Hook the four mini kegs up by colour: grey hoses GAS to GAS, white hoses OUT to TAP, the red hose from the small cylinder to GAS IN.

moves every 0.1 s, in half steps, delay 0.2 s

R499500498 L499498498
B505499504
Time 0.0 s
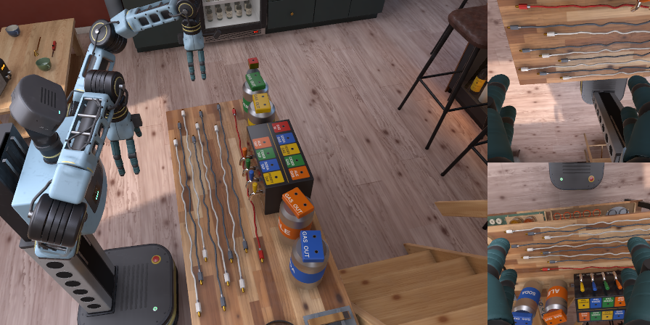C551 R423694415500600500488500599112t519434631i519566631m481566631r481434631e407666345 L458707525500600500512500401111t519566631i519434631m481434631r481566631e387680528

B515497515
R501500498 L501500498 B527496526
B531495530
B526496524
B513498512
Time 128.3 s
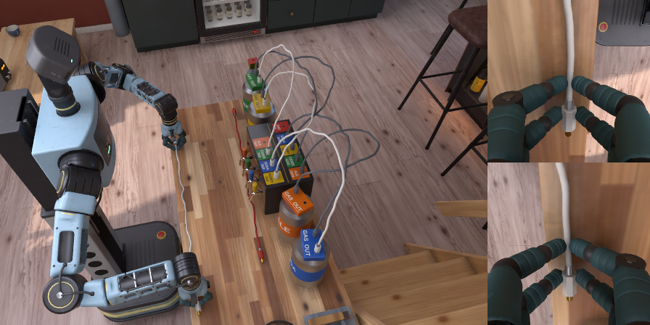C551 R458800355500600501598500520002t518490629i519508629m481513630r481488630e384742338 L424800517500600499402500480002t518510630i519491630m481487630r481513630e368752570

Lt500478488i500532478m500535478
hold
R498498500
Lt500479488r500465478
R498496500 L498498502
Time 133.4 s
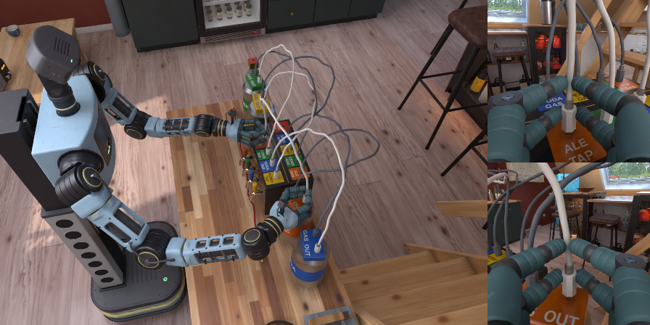C551 R543742410569499572572501431001t518490629i519508629m481513630r481487630e430758376 L515754484598501480480499402002t518510630i519492630m481487630r481513630e391773519

R516546501 L518538502
R514536501 L516536501
R510524502497500503500 L512526503501498504500r500465478
R503510503500500502500 L505514503
R498500502 L500504502500500502500
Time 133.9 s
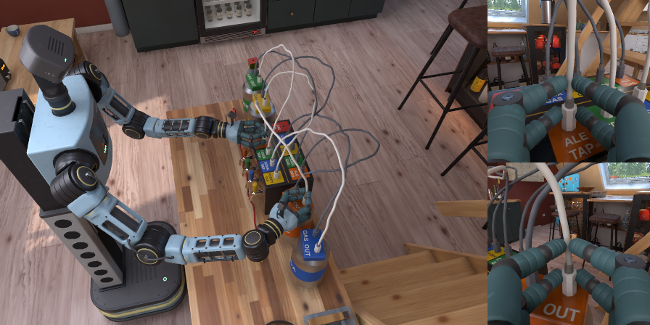C551 R543744410569499572572501431001t518490629i519508629m481513630r481487630e432757378 L514755484598501480480498402002t518510630i519492630m481487630r481513630e392772518

R495492503500500500500 L498496502500500500500
R493492503 L496496501
hold
hold
Lr500465479
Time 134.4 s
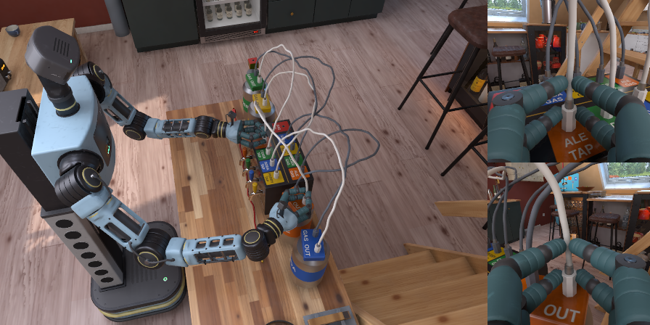C551 R543744410569500572572501431001t518490629i519508629m481513630r481488630e430759376 L514755484598501480480498402002t518510630i519492630m481487630r481513630e390774518

hold
hold
Li500530480
Lr500466479
Rt500523485i500466474m500461472r500538472 Lt500483491i500526484m500529483r500470483
Rt500509495i500484490m500478489r500521489 Lt500495497i500511494m500514493r500485493
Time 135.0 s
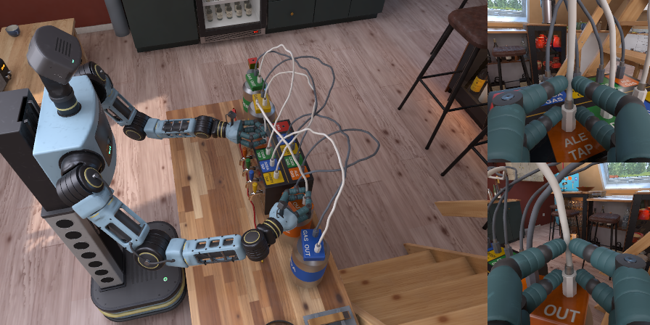C551 R543744410569500572572501431001t518490629i519508629m481513630r481488630e429759376 L514755484598501480480499402002t518510630i519492630m481487630r481513630e389774518

R496494501t500493501i500506501m500501500r500498500 Lt500508501i500493501m500497500r500503500
Rt500488502i500514502m500508501r500491501 Lt500511502i500487502m500492501r500508501
R496494501t500487503i500516503m500509501r500490501 Lt500513502i500485502m500491501r500509501
Rt500493502i500511502m500508501r500492501 Lt500506501i500490501
Ri500504501m500503501r500497501 Li500496500m500497500r500503500
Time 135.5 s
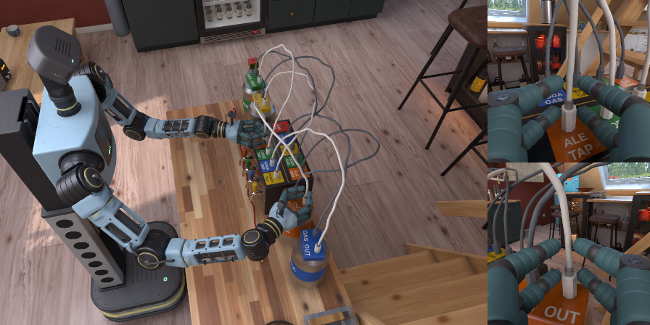C551 R543743410569499572572501431017t518482630i519515630m481518631r481483630e429759376 L514755484598501480480498402017t518518631i519484631m481482631r481518631e389774518

hold
R495498497t500501500m500499500r500501500 L491496502r500499500
R486492489 L481492504
R473486474498498500500 L459488508502500500500e479506524
R458480458496496499500 L440482512506502501500e467508540
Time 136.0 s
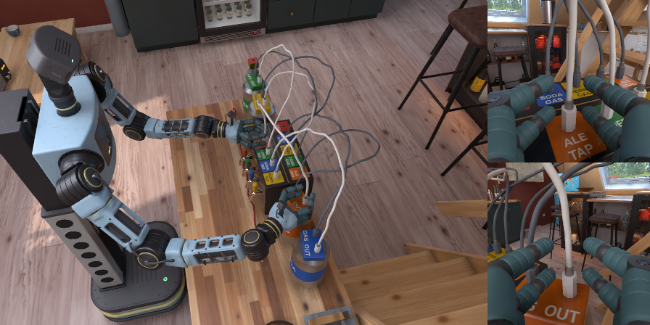C551 R542743409569499572572501431028t518478631i519522631m481522632r481478631e429759376 L514755484598501480480498402028t518522631i519478631m481478631r481522631e389774518

R443480453484488499500 L430480522519506508500e470500571
R431486459472478498500 L432484532535510516500e484484603
R425490468456470497500 L440490542552514523500e508460633
R423496475444462496500e490454430 L450496553565518532500
R425498480433460496500e497444430 L456502562572520538500
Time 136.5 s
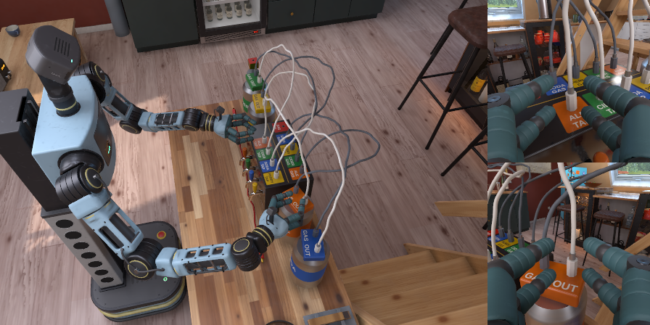C551 R533740401564506576577494436027t518479631i519522631m481522631r481478631e425759369 L503752488597508478477509403028t518522631i519478631m481478631r481522631e384774528

R428498483429460495500e501438437 L461504569575520543500
R435500486429462497500e507434446 L465506578572520546500
R445504488429466499500e513436458 L469506586567520549500
R457518493428472501500 L473514598561522548500
R466536497430478503500 L474526611555522549500
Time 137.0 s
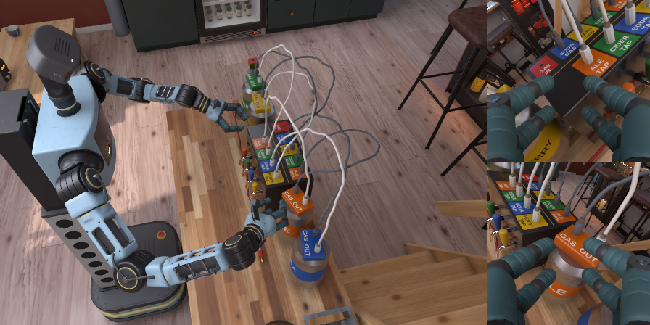C551 R519741398544541580589469467027t518479631i519522631m481522631r481478631e423749355 L494753501587544479458544421028t518522631i519478631m481478631r481521631e390760554

R471560502435482507500 L473540625548522545500
R474578505439486509500 L472552633542522544500
R478594508442488514500 L470562639536522542500
R479602510441492516500 L470568639534524542500
R481610510442494520500 L471572637530526541500
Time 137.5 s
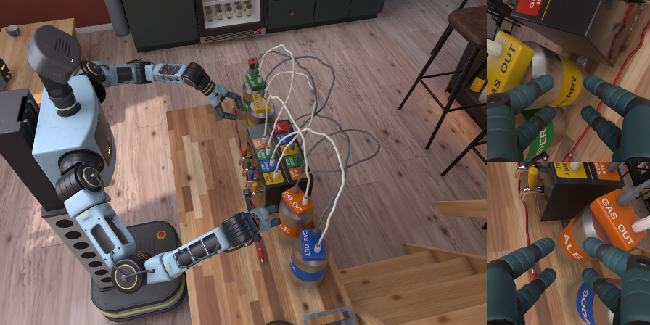C551 R512752397532575558593463497027t518479631i519522631m481522631r481478631e425740351 L489761524565575489432551447028t518522631i519478631m481478631r481521631e391745567

R483614511442496524500 L472578633530528541500
R488612510440498530500 L474578621528530541500
R492606510441498535500 L478578604528530541500
R494592509450500532500 L486572583523528536500
R497576505462500527500 L493568560519522527500
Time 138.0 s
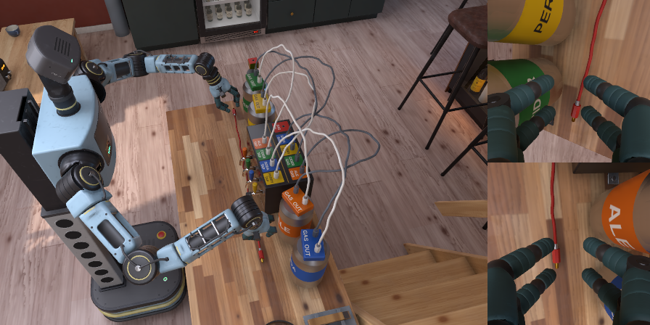C551 R509776398515596523598482512027t518479631i519522631m481522631r481478631e430741356 L483777551539592496411537472028t518522631i519478631m481478631r481521631e388739572

R497558503476500517500 L500554539511514517500
R498540502486500509500 L499540524507508508500
R498524502 L499524512
hold
L500504502
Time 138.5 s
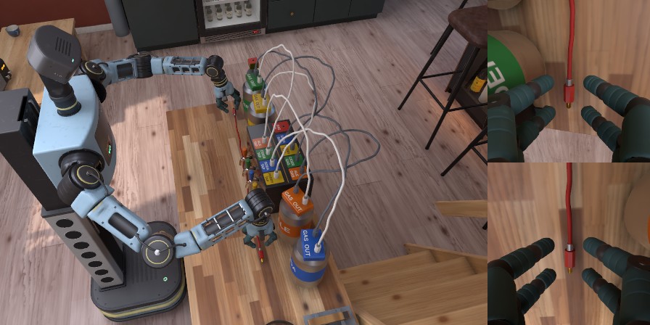C551 R508790399500600502599500514027t518479631i519522631m481522631r481478631e438742367 L482790562524597501404524487028t518522631i519478631m481478631r481521631e392739570

hold
hold
hold
hold
hold
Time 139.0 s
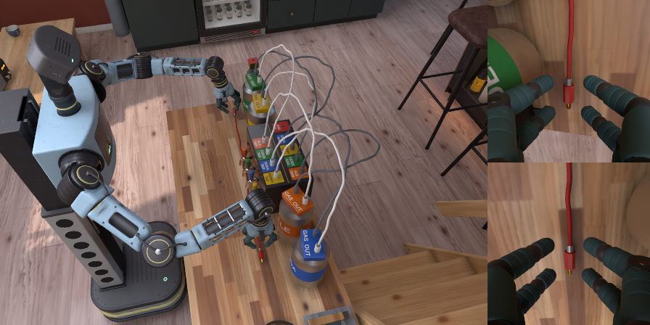C551 R508791399500600501599500514027t518479631i519522631m481522631r481478631e438743367 L482791562525597502404525487028t518522631i519478631m481478631r481521631e392740569

L498498498
hold
hold
hold
hold
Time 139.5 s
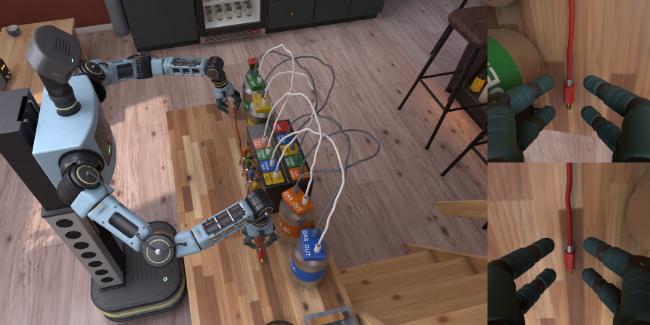C551 R508791399500600501599500514027t518479631i519522631m481522631r481478631e438743367 L482791562525597502404525487028t518522631i519478631m481478631r481521631e392740569

hold
hold
hold
hold
hold
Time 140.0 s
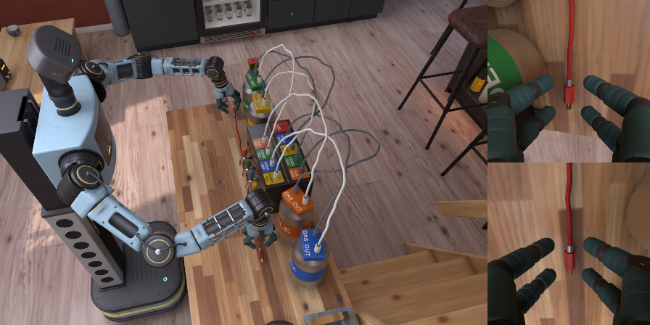C551 R508791399500600501599500514027t518479631i519522631m481522631r481478631e438743367 L482791562525597502404525487028t518522631i519478631m481478631r481521631e392740569

hold
hold
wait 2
R498504498t500504500i500496500m500496500r500504500 L500512498t500496500i500503500m500503500r500496500
R500510498t500505498i500493498m500493498r500507498 L504528499500500502500t500495498i500507498m500507498r500492497
R500516498500502500500t500515495i500478492m500478492r500521492 L509544498t500484494i500524491m500524491r500476490
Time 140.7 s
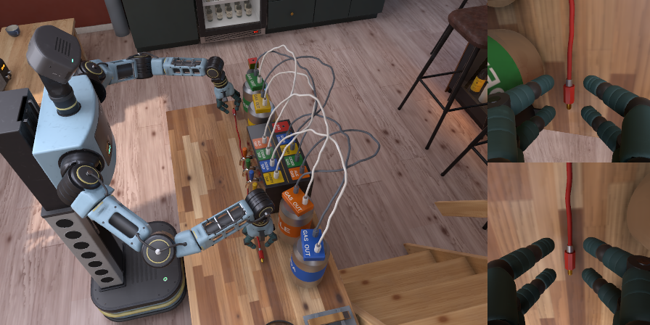C551 R508791399500600501599500514027t518479631i519522631m481522631r481478631e438743367 L482791562525597502404525487028t518522631i519478631m481478631r481521631e392740569

R500518500t500505499i500493498m500493498r500507498 L508548500t500496498i500506498m500506498r500493498
R498520500t500510497i500485494m500485494r500514494 L506542499t500489496i500515493m500515493r500484493
R498520500t500493503i500510504m500510504r500490504 L504530499t500507503i500490504m500490504r500511504
R496520499r500490504 L502518498r500511504
R498522500 L500512500i500489505
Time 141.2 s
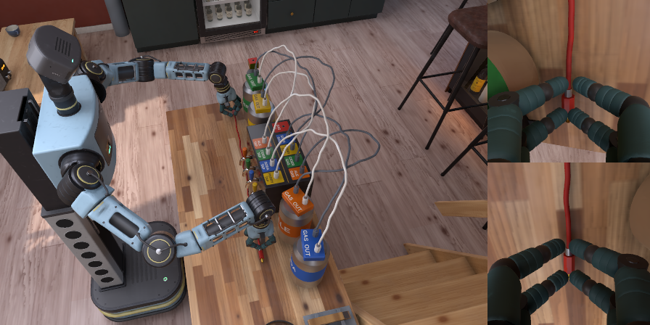C551 R509794399500600501599500513001t518490629i519507627m481507627r481492627e438744368 L484798562523597502404523487001t518510628i519493626m481492627r481506627e394742567

R498524500 L498508500r500506502
R498524500 L498508500
R496522499 L498508498
R498518500 L496508499500500502500
R498516500 L494506499499500512500
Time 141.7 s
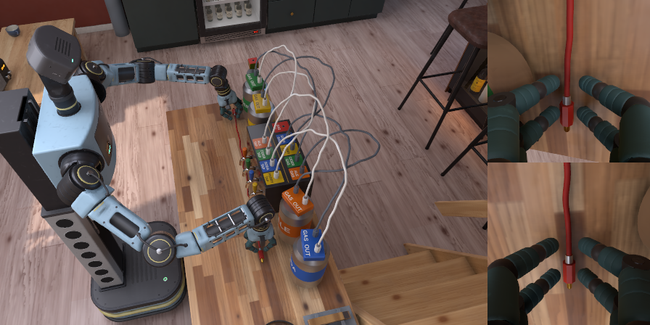C551 R509799399500600501599500513018t518483631i519517631m481517631r481483631e438745369 L485802562524597502404524487018t518517631i519483631m481483631r481517631e395743566

R498514500 L490506500497500526500
R498514500 L490508500496500536500
R498512500 L488510499496500540500r500502501
R498508500 L488508497496500530500t500501501
L490506498r500505502
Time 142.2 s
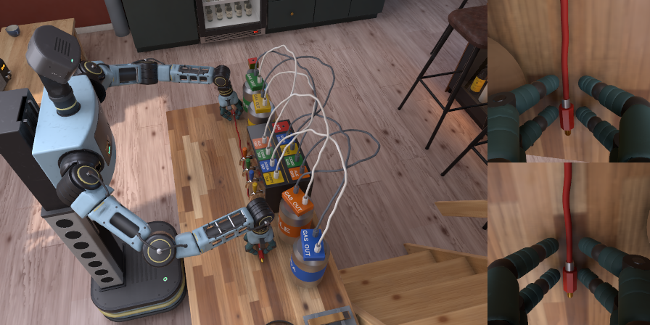C551 R509802398500600501599500513018t518483631i519517631m481518631r481483631e437746370 L484803562513599501402513487017t518517630i519483631m481481631r481515630e400743563

Lt501503501
Lt501502501m500502500r500505502
Lm500503500r500505502
hold
Rt501501500i500499500m500499500 Lt500500501i500501500r500503502
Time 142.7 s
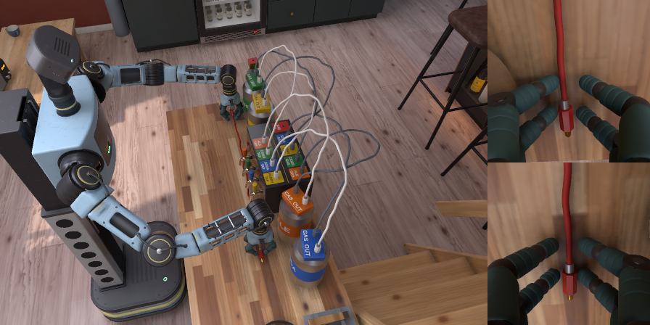C551 R509803398500600501599500513018t518483631i519517631m481517631r481483631e437746370 L482803562501600499401501487018t519518631i519483631m481480631r481516631e406741559

Rt500505500i500495500m500495500r500504500 Lt500495500i500505500m500505500r500497501
R498504502 Lt500494500r500496500
Rt500505500i500495500r500504500 Li500505500m500505500r500496500
Rt500501499i500498499m500498499r500501499 Lt500491496i500514494m500515494r500485494
Rt500514493i500479489m500477489r500523489 L498508500t500479488i500531481m500533481r500466480
